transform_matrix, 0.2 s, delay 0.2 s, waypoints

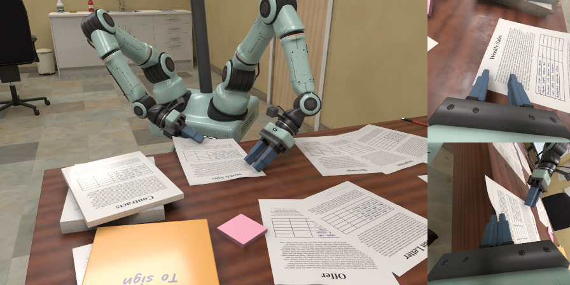R 177 139 15, -5 91 -41, 43 39 82, 5. L 271 364 19, 57 -48 -67, -65 -76 0, 40. Camera 1157 664 472, -83 -40 -39, -43 90 0
right matrix: -0.901 0.430 -0.048 0.177 0.136 0.388 0.912 0.139 0.411 0.815 -0.408 0.015; gripper: 0.005
left matrix: 0.505 -0.649 0.569 0.271 -0.434 -0.761 -0.482 0.364 0.746 -0.004 -0.666 0.019; gripper: 0.040

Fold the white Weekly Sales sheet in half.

right matrix: -0.809 0.574 -0.126 0.185 0.227 0.504 0.834 0.149 0.542 0.646 -0.538 0.037; gripper: 0.000
left matrix: 0.513 -0.645 0.567 0.270 -0.434 -0.764 -0.477 0.364 0.741 -0.001 -0.672 0.017
